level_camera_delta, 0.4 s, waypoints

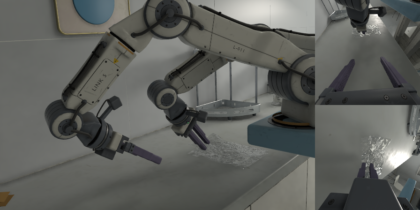R 124 321 913, 50 75 44, 56 -66 50, 11. L -51 281 740, 62 57 54, 66 0 -75, 80. Camera 379, -1 20 98, 100 7 0

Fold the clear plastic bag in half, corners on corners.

R516442519456501550499 L547495528498506503480
